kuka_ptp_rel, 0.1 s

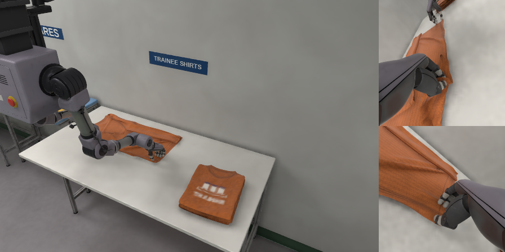R joints 6 0 67 0 -34 0, 497 -269 827, 2 0 -100, 100 0 2, 30, tips 15 25 124, 23 70 125, 5 70 125, -13 70 121, -33 70 109. L joints 12 3 64 40 -67 -81, 453 196 821, 0 0 -100, -38 92 0, 0, tips 17 -47 121, 21 -59 126, 5 -59 125, -11 -53 121, -30 -54 109. Torso joints 660. Base. Camera -598 -1054 1900, 76 38 -53, 46 -89 2

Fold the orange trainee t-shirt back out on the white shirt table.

R: PTP_REL {A1 0.44, A2 -0.07, A3 -1.19, A4 -0.09, A5 0.76, A6 0.04}
R: GRIP(32.8)
